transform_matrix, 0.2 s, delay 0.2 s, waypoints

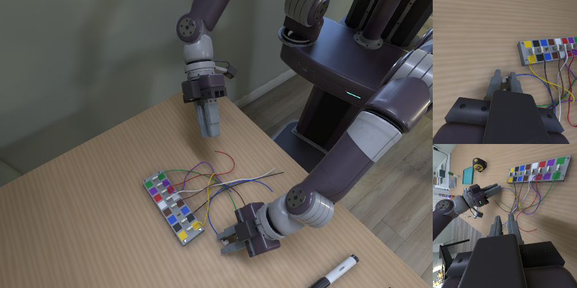R 570 -119 949, 45 61 -66, 21 -79 -58, 16. L 709 53 819, 51 -40 -76, -52 -85 9, 20. Camera 812 126 1423, -40 -37 -84, -67 74 -1
right matrix: 0.868 0.208 0.452 0.570 -0.127 -0.786 0.605 -0.119 0.481 -0.583 -0.655 0.949; gripper: 0.016
left matrix: 0.686 -0.516 0.512 0.709 -0.345 -0.851 -0.395 0.053 0.640 0.094 -0.762 0.819; gripper: 0.020

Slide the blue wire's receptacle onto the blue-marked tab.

right matrix: 0.868 0.205 0.452 0.571 -0.126 -0.789 0.601 -0.119 0.480 -0.578 -0.659 0.950
left matrix: 0.690 -0.515 0.509 0.709 -0.344 -0.852 -0.395 0.053 0.636 0.097 -0.765 0.815; gripper: 0.008
